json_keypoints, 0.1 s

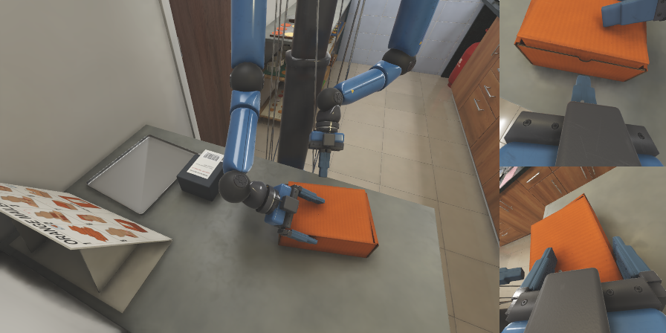R 548 -37 93, 8 88 -46, 91 -25 -33, 94. L 384 13 87, 74 -6 -67, -9 -100 0, 0. Base. Camera 854 -173 610, -68 -5 -73, -6 100 -2
{"right": {"points": [539.2, -142.7, 148.5, 496.3, -22.6, 111.3, 600.2, -51.2, 74.0]}, "left": {"points": [294.6, 20.4, 166.7, 382.7, 2.9, 86.6, 384.4, 22.8, 86.6]}, "base": [0.0, 0.0, 0.000]}

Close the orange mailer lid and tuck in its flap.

{"right": {"points": [536.1, -142.0, 143.8, 490.9, -24.7, 100.9, 598.9, -48.1, 74.0]}, "left": {"points": [295.2, 20.3, 166.8, 383.3, 2.7, 86.5, 385.0, 22.6, 86.5]}, "base": [-0.1, 0.1, 0.000]}
